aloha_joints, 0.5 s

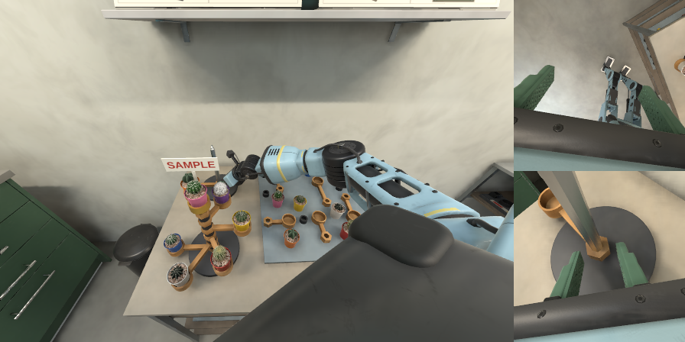R joints 96 34 -104 65 -103 18 14, 712 -218 57, 66 35 -67, 47 -88 0, 43. L joints 25 125 14 115 130 -91 43, 334 396 420, 0 0 -100, 26 -97 0, 110. Torso joints 462. Base. Head -32 40. Camera 150 -45 589, 65 -41 -64, -53 -85 0
[0.445, 2.184, 0.243, 2.004, 2.272, -1.597, 0.750, 1.00, 1.669, 0.601, -1.810, 1.142, -1.803, 0.319, 0.251, 0.39, 0.462, 0.000, 0.000, 0.000, -0.559, 0.698]

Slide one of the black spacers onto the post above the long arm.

[0.442, 2.184, 0.242, 2.004, 2.271, -1.595, 0.750, 1.00, 1.591, 0.807, -1.640, 1.493, -2.506, 0.646, 1.037, 0.39, 0.463, 0.000, 0.000, 0.000, -0.559, 0.698]
